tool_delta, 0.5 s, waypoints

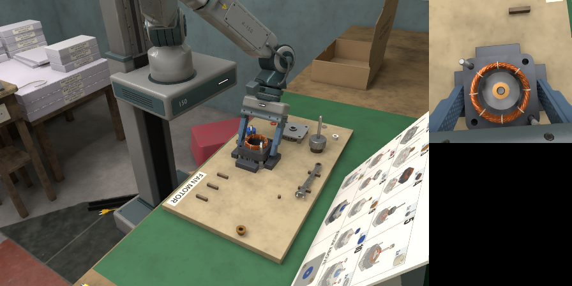R 84 490 718, -24 90 -37, -84 0 55, 84. Camera 545, -3 55 83, 100 5 0

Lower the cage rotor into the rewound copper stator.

R509476437509500482460
